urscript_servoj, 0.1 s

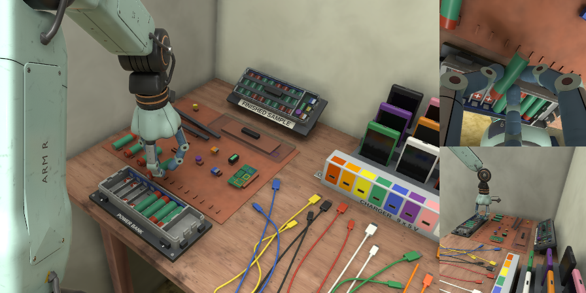R joints 18 11 113 -2 47 123, 377 -145 60, -6 -7 -100, -75 -65 9, 19, tips 0 -20 147, 14 9 146, -13 9 145. Torso joints 150. Camera -254 -161 608, 78 -12 -62, -13 -99 4
servoj([0.3099, 0.1937, 1.9661, -0.0307, 0.8281, 2.1445])
rq_move(221)
set_thumb([0.000, -0.020, 0.147])
set_index([0.014, 0.009, 0.146])
set_middle([-0.013, 0.009, 0.145])
set_torso([0.150])

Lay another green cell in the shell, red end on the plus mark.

servoj([0.2170, 0.1569, 2.0318, -0.1396, 0.8593, 2.2847])
rq_move(248)
set_thumb([0.000, -0.010, 0.143])
set_index([0.009, 0.002, 0.142])
set_middle([-0.009, 0.003, 0.143])
